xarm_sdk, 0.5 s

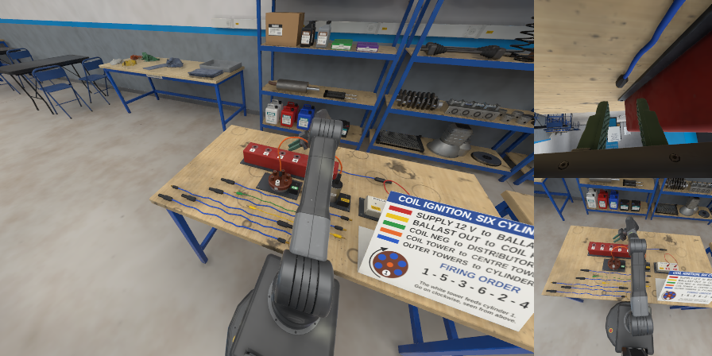R 757 220 66, -23 78 -59, -96 -28 0, 29. Base. Head 22 44. Camera -90 31 659, 66 26 -70, 37 -93 0
arm.set_servo_cartesian([756.6, 220.1, 65.9, 179.8, 54.1, -73.7])
arm.set_gripper_position(228)
base.move(0.0, 0.0, 0.0)
head.move(21.6, 44.2)

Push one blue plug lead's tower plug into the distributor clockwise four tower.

arm.set_servo_cartesian([748.4, 257.8, 37.9, 179.5, 54.6, -69.7])
base.move(0.0, -0.2, 0.0)
